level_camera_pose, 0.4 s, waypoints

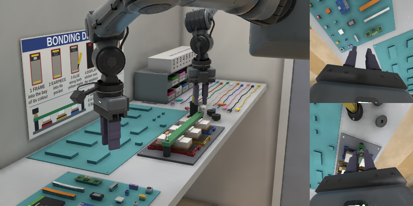R 165 383 1407, 0 100 0, 99 0 10, 21. L -109 363 939, 0 100 0, -51 0 86, 30. Base. Camera 476, 0 27 96, 100 0 0
R541596602500600500599500510021 L473591485500600500449500586030 B500500500

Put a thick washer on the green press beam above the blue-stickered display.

R541596601501600500599499510016
